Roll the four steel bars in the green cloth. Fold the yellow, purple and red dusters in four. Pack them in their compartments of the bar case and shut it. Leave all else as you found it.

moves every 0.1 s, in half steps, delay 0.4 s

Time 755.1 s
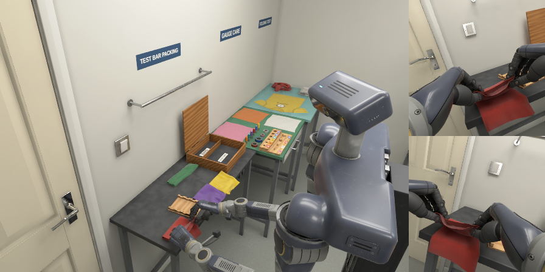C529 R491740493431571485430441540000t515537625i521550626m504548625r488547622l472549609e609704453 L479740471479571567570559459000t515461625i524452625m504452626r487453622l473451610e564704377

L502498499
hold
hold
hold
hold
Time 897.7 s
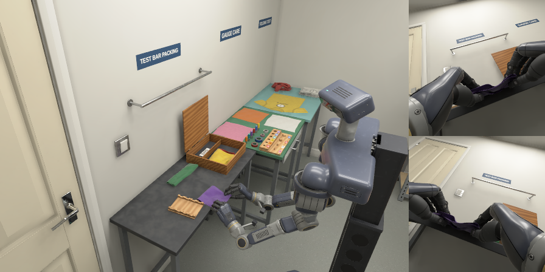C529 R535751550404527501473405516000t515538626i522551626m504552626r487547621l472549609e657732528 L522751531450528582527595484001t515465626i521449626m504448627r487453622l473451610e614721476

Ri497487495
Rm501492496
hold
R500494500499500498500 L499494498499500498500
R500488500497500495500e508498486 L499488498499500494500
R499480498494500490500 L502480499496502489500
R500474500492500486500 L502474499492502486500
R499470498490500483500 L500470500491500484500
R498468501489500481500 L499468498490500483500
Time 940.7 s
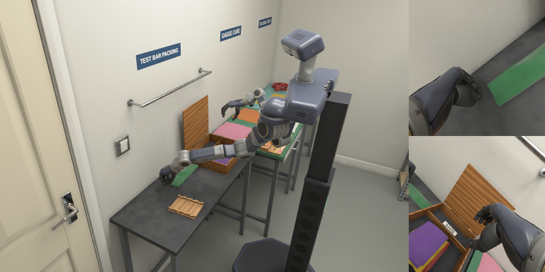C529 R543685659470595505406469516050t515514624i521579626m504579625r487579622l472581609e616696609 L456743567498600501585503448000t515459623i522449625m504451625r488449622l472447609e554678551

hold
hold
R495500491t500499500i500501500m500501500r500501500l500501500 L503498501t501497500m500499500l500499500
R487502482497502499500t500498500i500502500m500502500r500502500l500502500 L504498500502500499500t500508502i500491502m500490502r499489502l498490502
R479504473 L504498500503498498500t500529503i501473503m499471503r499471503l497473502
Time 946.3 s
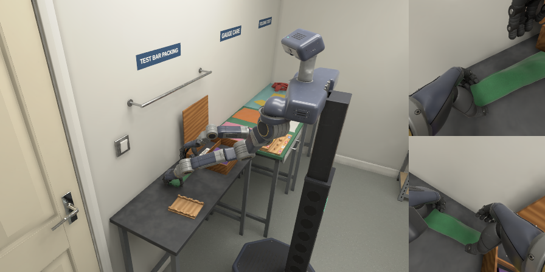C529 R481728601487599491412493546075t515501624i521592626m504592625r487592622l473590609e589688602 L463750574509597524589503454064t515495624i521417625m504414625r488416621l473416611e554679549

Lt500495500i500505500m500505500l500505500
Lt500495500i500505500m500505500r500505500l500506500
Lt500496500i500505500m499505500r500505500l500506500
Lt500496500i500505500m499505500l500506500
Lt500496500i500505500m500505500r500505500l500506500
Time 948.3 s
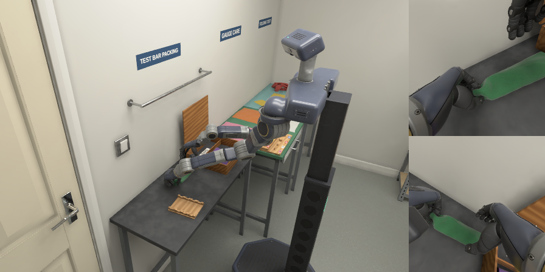C529 R481727601487599491412493546075t515501624i521592626m504592625r487592622l473590609e589688602 L463750575509597524589503454007t515468625i521449626m504443625r487436621l472442609e554679549

L503504498t500496499i499502500m500505500r500505500
Lt501480494i498510497m500504498r500510500
L503504498t503465485i498517492m501507495
Lt505456476i497524488m501510493
hold
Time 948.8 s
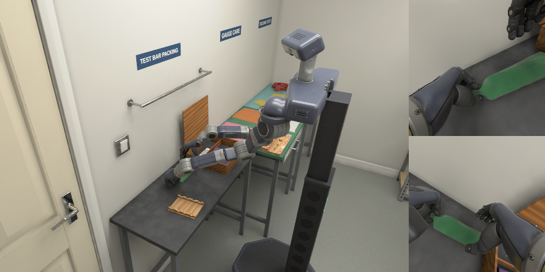C529 R481727601487599491412493546075t515501624i521592626m504592625r487592622l473590609e589688602 L463750574509597524589503454001t515466626i522449626m504449626r488443622l472450609e554679549

hold
Lt506463479m503507497
Lm503507496
hold
Lt505463479m499509495
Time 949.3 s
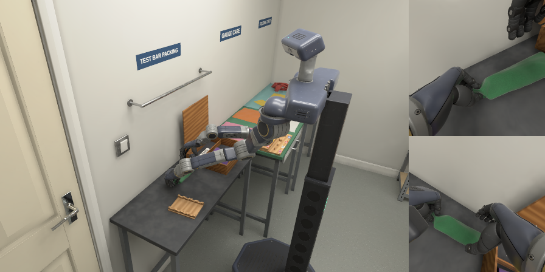C529 R481727601487599491412493546075t515501624i521592626m504592625r487592622l473590609e589688602 L463750574510597524589503454000t514459624i522446627m502453624r488453621l472451609e554679549

hold
hold
Lt506463479
L503502498
L503498498502500499500
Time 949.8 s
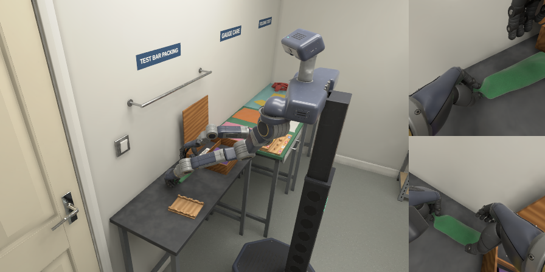C529 R481727601487599491412493546075t515501624i521592626m504592625r487592622l473590609e589688602 L463750574510597524589503454000t515458624i523446627m505451624r488454621l472451609e554679549

L503494498503500498500
L502488499503500498500
L503484501505500497500t505469485i496524490m503507497
L504480502507500496500t504477490i496519492m502505498
L503478501507500496500t503482493i497517494m502504499
L501478502508500498500
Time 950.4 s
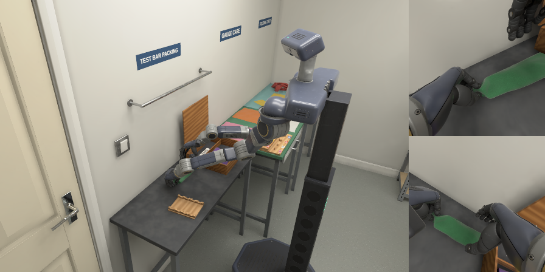C529 R481728601487599491412493546075t515501624i521592626m504592625r487592622l473590609e589688602 L464749574511596525589503454000t514457624i523446627m502452624r488453621l472451609e554679549

L501480502508500498500
L503480501507500496500
L504480502507500496500t503478491i497518493m500505497
L504480502507500496500t503474489i497520492m500506497
L504480502507500496500t504471486i495521491m500507496
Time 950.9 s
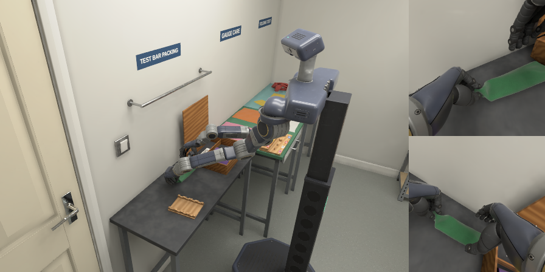C529 R481728601487599491412493546075t515501624i521592626m504592625r487592622l473590609e589688602 L464745575513594531589503454000t514459624i523447627m504452625r488453621l472451609e554679549

L504480502508500498500t505468483i493521490m501508495
L504482502508500498500t507465481i497525488m502509495
L504482502507500496500t507462478i496527486m502510494
L504484502507500496500
L503488501505500497500i495528486
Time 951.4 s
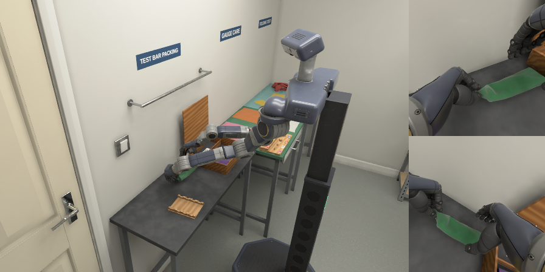C529 R481728601487599491412493546075t515501624i521592626m504592625r487592622l473590609e589688602 L464740576517591537589502454000t513458624i521447626m503452625r488453621l472451609e553678550

L503490501503500498500
L503492501
hold
hold
hold
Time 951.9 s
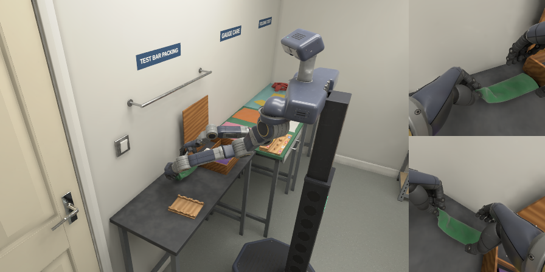C529 R481728601487599491412493546075t515501624i521592626m504592625r487592622l473590609e589688602 L465737577519589542589502454000t514457624i523446627m504451625r488453621l472451609e552677551

hold
R502502499m500501500r500501500l499504499 L502494499
R499506498i500501500 L502492499502500499500
R499510498499500498500 L503488501
R498514497t500499500m500501500r500501500l500502499 L504486500
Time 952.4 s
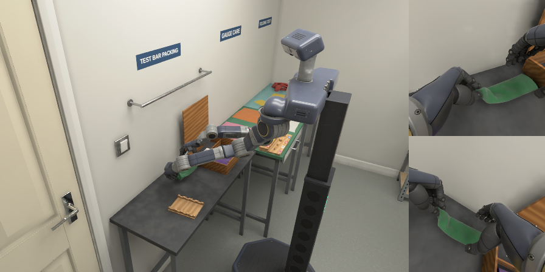C529 R481728601487599491412493546075t515501624i521592626m504592625r487592622l473590609e589688602 L465736577520588542589502454000t514457624i523446627m504451625r488453621l472451609e552677551

R496518498499500498500 L504484500502502499500e495492508
R496518498 L503484501e492490507
R496518498499500498500 L502482499503500501500e496494505
R498518497t500499500i500501499m500501500r500501500 L504484500503500501500
R498518497 L504484500502500499500
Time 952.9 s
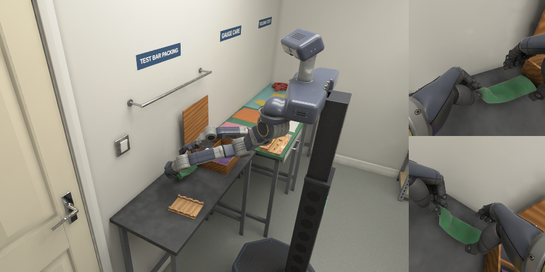C529 R480731601489599490411494546077t515501624i521593626m504593625r487593622l472594607e588687602 L465735577520588543589502454000t514457624i523446627m504451625r488453621l472451609e552677551

R498518497499500498500i500501500 L503482501502500499500
R498518497 L503484501502500499500
R496514498 L502486499502500499500
R496510498500500500500 L502488499
R499508498 L502490499502500499500
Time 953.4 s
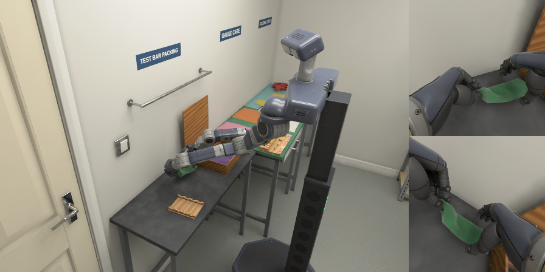C529 R478736600490599490411496546079t515500624i521593625m504594625r487594622l472595607e586686602 L465731578521587544589503454000t514457624i523446627m504451625r488453621l472451609e552676552

hold
hold
hold
hold
hold
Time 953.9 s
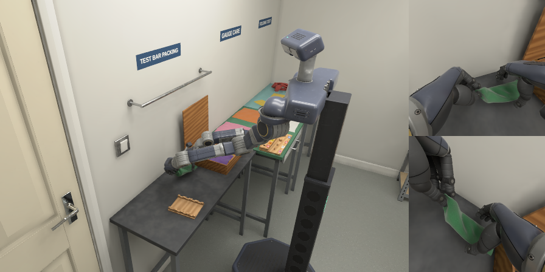C529 R477740600491599489411497546079t515500624i521594626m504594625r487594622l472595607e584685601 L465729578521586545589502454000t514457624i523446627m504451625r488453621l472451609e552675553

R504500500
hold
hold
hold
R503502501
R503506501
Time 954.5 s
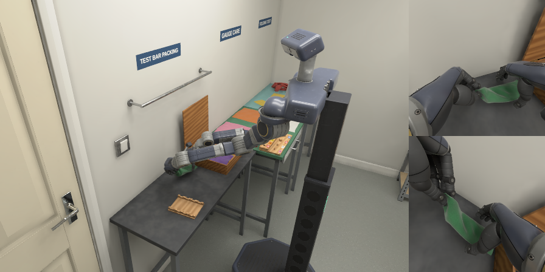C529 R477740600491599489411497546079t515500624i521594626m504594625r487594622l472595607e584685601 L465729578522586545589502454000t514457624i523446627m504451625r488453621l472451609e552675553

R503510501500502500500
R503512501
R504516502
R504518502498500501500
R503518501
R503518501500502500500
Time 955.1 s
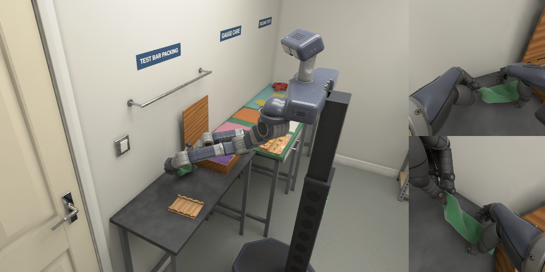C529 R477742600491599489412497547079t515500624i521594626m504594625r487594622l472595607e584685601 L465729578522586545589502454000t514457624i523446627m504451625r488453621l472451609e552675553

R503516501
R503514501
R503512501
R503508501
hold
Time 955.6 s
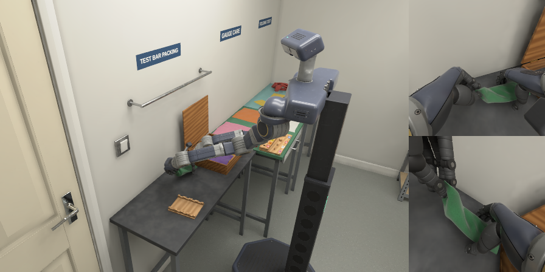C529 R478748601491599489412498548079t515500624i521594626m504594625r487594622l472595607e583684601 L465729578522586545589502454000t514457624i523446627m504451625r488453621l472451609e552675553

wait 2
Rt500506500i500496500m500495500r500495500l500489502
hold
Rt500506500i500496500m500495500r500495500l500490501
Rt500505500i500496500m500495500r500495500l500493501
Rt500505500i500496500m500495500r500495500l500493500
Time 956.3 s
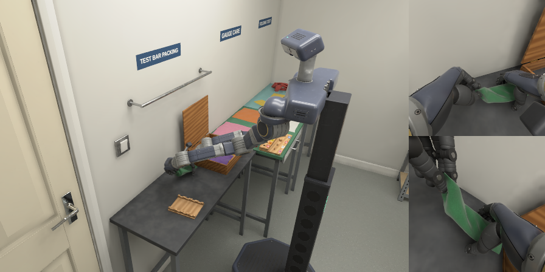C529 R478750601491599489412498548079t515500624i521594626m504594625r487594622l472595607e583684601 L465729578522586545589502454000t514457624i523446627m504451625r488453621l472451609e552675553

Rt500505500i500496500m500495500r500495500l500494500
Rt500505500i500496500m500495500r500495500l500495500
Rt500505500i500496500m500495500r500495500l500494500
Rt500504500i500495500m500495500r500495500l500494500
Rt500504500i500495500m500495500r500495500l500494500
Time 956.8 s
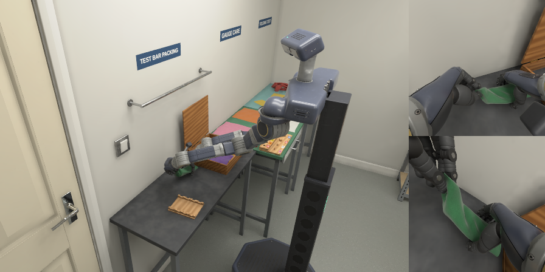C529 R477750601491599489412497547063t515508624i521587626m504586625r487586622l472581609e583684601 L465729578522586545589502454000t514457624i523446627m504451625r488453621l472451609e552675553

Rt500504500i500495500m500495500r500495500l500494500
Rt500505500i500495500m500495500r500495500l500494500
Ri500495500m500495500r500495500l500494500
Rt500505500i500495500m500495500r500494500l500494500
Rt499500500i500494500m500495500r500494500l501499500
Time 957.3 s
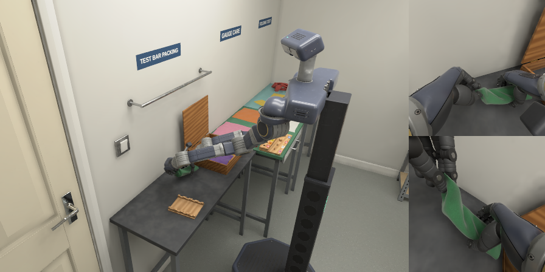C529 R477750601491599489412497547050t515514624i521580626m504577625r487578622l472574609e583684601 L465729578522586545589502454000t514457624i523446627m504451625r488453621l472451609e552675553

Ri500494500m500495500r500494500
Ri500494500m500495500r500494499
Rt500502500i500494500m500495500r500493499
Ri500493500m500495500r501493499
Ri500493500m500495500
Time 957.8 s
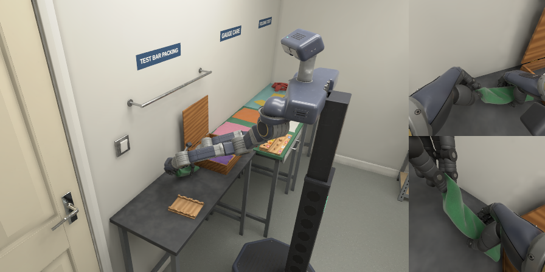C529 R478750601491599489412497547043t516514625i521573626m504571625r487573622l472570609e583684601 L465729578522586545589502454000t514457624i523446627m504451625r488453621l472451609e552675553

Ri500492499m500495500r500494500
Ri500492499m500494500r500495500
Ri500492499m500494500r500495500
Ri500493500m500494500r500494500
Ri500493500m500494500r500495500
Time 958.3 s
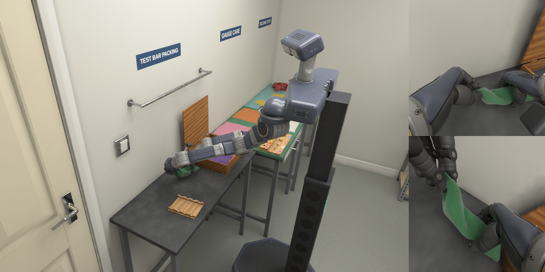C529 R478750601491599489412498548037t515512625i521565626m504563626r488565622l473570609e583684601 L465729578522586545589502454000t514457624i523446627m504451625r488453621l472451609e552675553

Ri500492499m500493499r500494500
Ri500490499m500492499r500494499
Ri499490498m500491498r500493499
Rr500494500
Rt500512499m500497498r500495500
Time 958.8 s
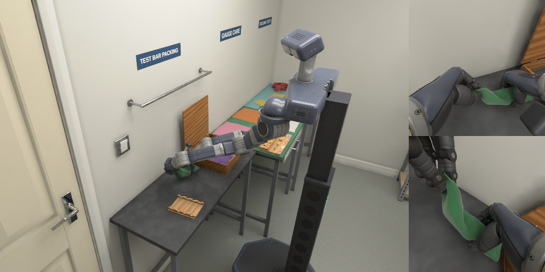C529 R477750601491599489412497548032t515510625i521558627m504557627r487557622l473570609e583684601 L465729578522586545589502454000t514457624i523446627m504451625r488453621l472451609e552675553

Rt501522497i499491496m501495497
Rt501523496i499490496
Rt500521497m501494498
Rt500515497i499490496
Rm500495498
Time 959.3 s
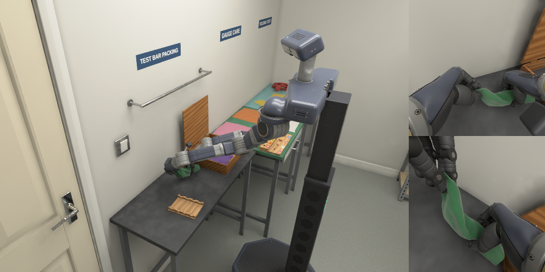C529 R478750601491599489412498548022t515513625i521551626m504549626r487549622l473570609e583684601 L465729578522586545589502454000t514457624i523446627m504451625r488453621l472451609e552675553

Rt501515497i499489496
Rt501516497
Rt502517497i499488495m501495498
Rt502518496
Rt502519496i498488495
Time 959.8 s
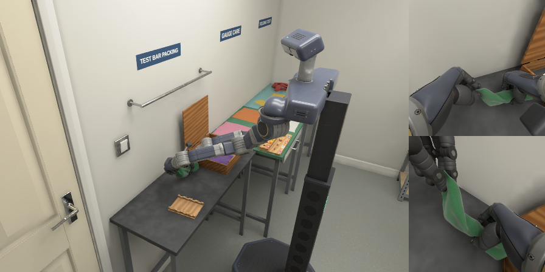C529 R478750601491599489412497548010t515523624i521549625m504547625r487548622l473570609e583684601 L465729578522586546589502454000t514457624i523446627m504451625r488453621l472451609e552675553

Rm500495497l500499500
Rt502520495
Rt502521495i499487494
R502494499l500499500
Rt502521495i499487494
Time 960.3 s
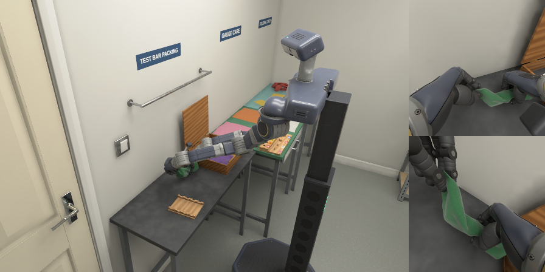C529 R478750601491599489412497548010t515523624i521549625m504546625r487547622l473570609e583684601 L465729578522586546589502454000t514457624i523446627m504451625r488453621l472451609e552675553

Rt502521494
Rt502522494l500499500
Rt502522494i498487494m502494497
Rt502522494l500499500
Rt503522494i499486494l500499500
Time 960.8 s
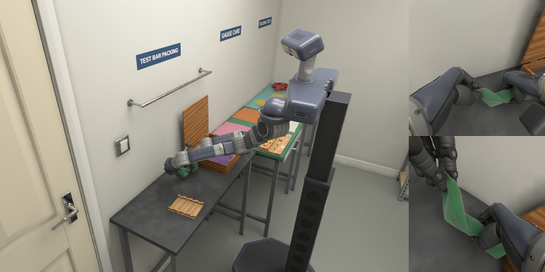C529 R478750601491599489412498548008t515524624i522548625m503546625r487547622l472569609e583684601 L465729578522586546589502454000t514457624i523446627m504451625r488453621l472451609e552675553

Rt503523494
Rl500499500
hold
Rl501499500
Rl501498500
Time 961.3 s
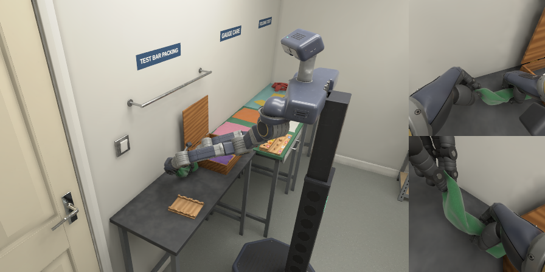C529 R478750601491599489412497548006t514526623i518549625m505546625r487547622l472568609e583684601 L465729578522586546589502454000t514457624i523446627m504451625r488453621l472451609e552675553

hold
hold
hold
Rl500499500
hold
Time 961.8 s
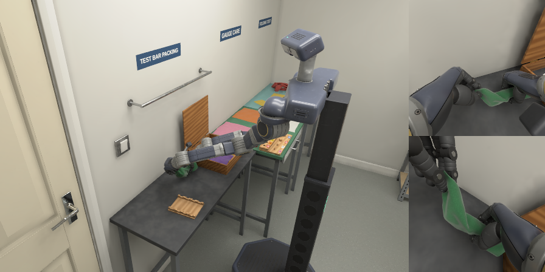C529 R477750601491599489412497548006t515527623i522549625m505545625r487548622l472567609e583684601 L465729578522586546589502454000t514457624i523446627m504451625r488453621l472451609e552675553

hold
Rl501498500
hold
hold
Rl500498500
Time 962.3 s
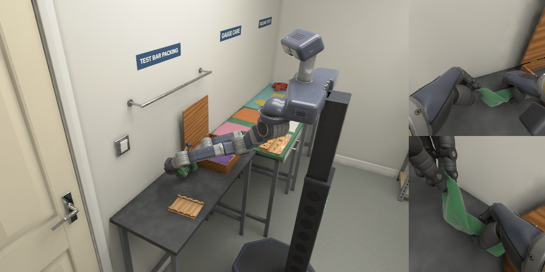C529 R477750601491599489412497548005t515527623i522549625m505545625r487548622l472566609e583684601 L465729578522586546589502454000t514457624i523446627m504451625r488453621l472451609e552675553

hold
hold
Rl501498499
hold
hold
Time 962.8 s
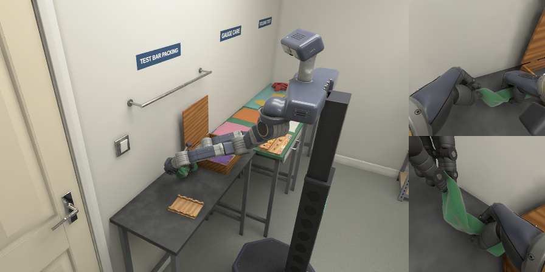C529 R477750601491599489412497548005t515527623i522549625m505545625r487548622l472564609e583684601 L465729578522586546589502454000t514457624i523446627m504451625r488453621l472451609e552675553

hold
hold
hold
hold
hold
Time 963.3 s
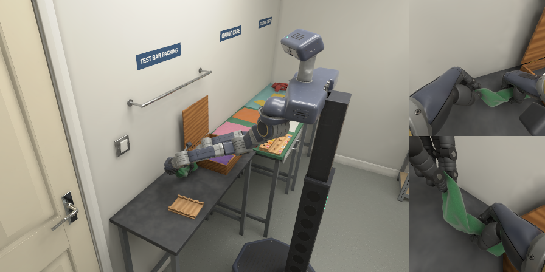C529 R477750601491599489412497548005t515527623i522549625m505545625r487548622l472561609e583684601 L465729578522586546589502454000t514457624i523446627m504451625r488453621l472451609e552675553

hold
hold
hold
hold
hold
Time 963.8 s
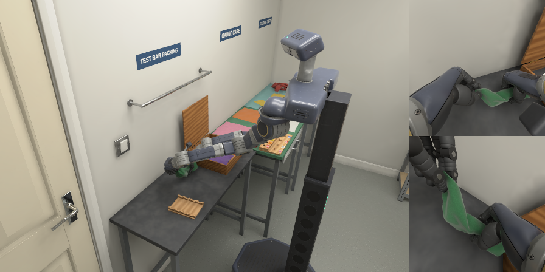C529 R477750601491599489412497548006t515527623i522549625m505545625r487548622l472561609e583684601 L465729578522586546589502454000t514457624i523446627m504451625r488453621l472451609e552675553

hold
hold
hold
hold
hold
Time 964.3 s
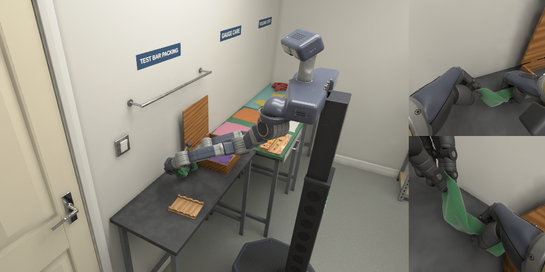C529 R477750601491599489412497548005t515527623i522549625m505545625r487548622l472561609e583684601 L465729578522586546589502454000t514457624i523446627m504451625r488453621l472451609e552675553

hold
hold
hold
hold
hold
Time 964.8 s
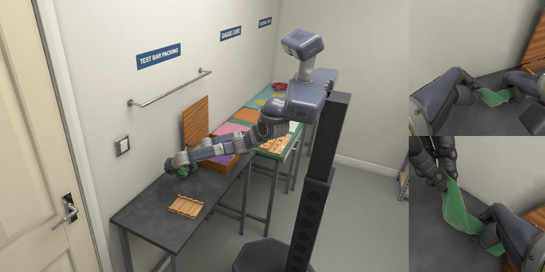C529 R477750601491599489412497548005t515527623i522549625m505545625r487548622l472561609e583684601 L465729578522586546589502454000t514457624i523446627m504451625r488453621l472451609e552675553

hold
hold
hold
hold
hold
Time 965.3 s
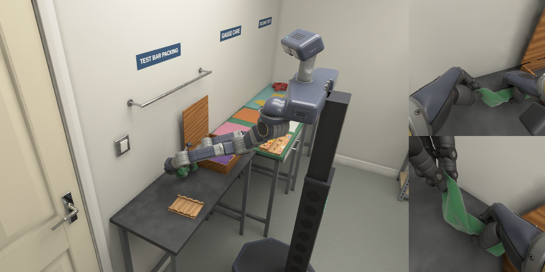C529 R477750601491599489412497548005t515527623i522549625m505545625r487548622l472561609e583684601 L465729578522586546589502454000t514457624i523446627m504451625r488453621l472451609e552675553

hold
hold
hold
hold
hold
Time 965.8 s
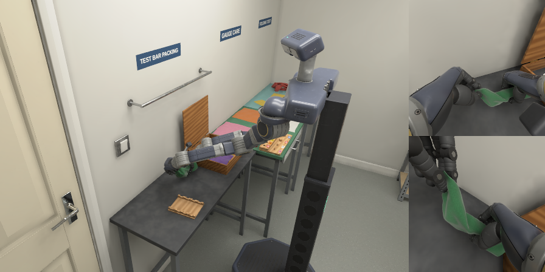C529 R477750601491599489412497548006t515527624i522549625m505546625r487548622l472561609e583684601 L465729578522586546589502454000t514457624i523446627m504451625r488453621l472451609e552675553

hold
hold
hold
hold
hold
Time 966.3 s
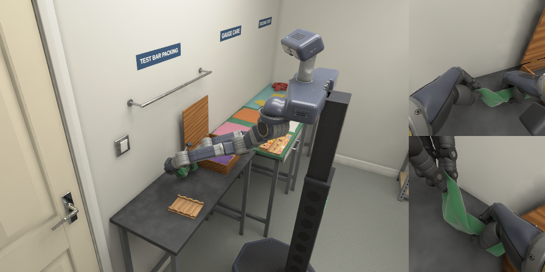C529 R477750601491599489412497548006t515527624i522549625m505546625r487548622l472561609e583684601 L465729578522586546589502454000t514457624i523446627m504451625r488453621l472451609e552675553

hold
hold
hold
hold
hold
hold
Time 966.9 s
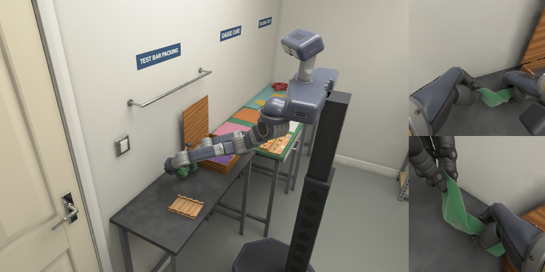C529 R477750601491599489412497548006t515527624i522549625m505546625r487548622l472561609e583684601 L465729578522586546589502454000t514457624i523446627m504451625r488453621l472451609e552675553

hold
hold
hold
hold
hold
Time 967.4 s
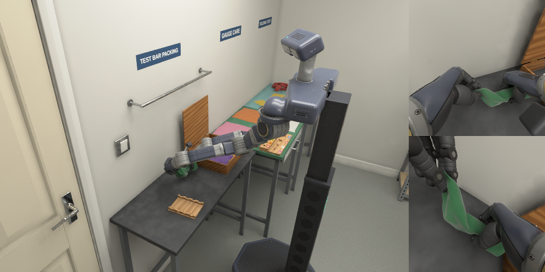C529 R477750601491599489412497548006t515527624i522549625m505546625r487548622l472561609e583684601 L465729578522586546589502454000t514457624i523446627m504451625r488453621l472451609e552675553

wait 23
R502492499 L503494501
R502490499502500499500
R502486499 L503492498
R502482499503500498500t501515496i498488495m499496497l500501500 L503490498
R503482501t501510498i499491496m499497498 L503488498
R502480499503500498500t501512498i499490496 L503488498
R504478500505500497500t501515497i498489496m501496498 L503488498
R502476499t502518495i497488495 L503488498
